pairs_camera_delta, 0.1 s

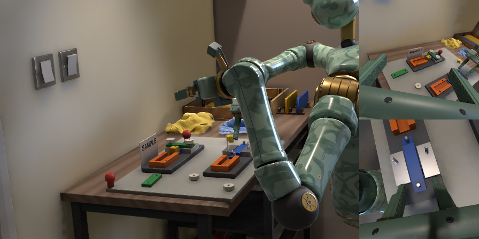R 203 53 1881, -19 94 -29, -89 -4 46, 45. L 51 -66 1462, -44 10 89, 88 -16 45, 110. Base. Camera 1394, -7 -97 -22

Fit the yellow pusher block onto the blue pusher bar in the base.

R: position x=-3 y=-15 z=+2 rotation rx=+0.5 ry=+11.1 rz=+3.1 | L: position x=+0 y=+0 z=+0 | base forward=+0 left=+0 turn_left=+0.0
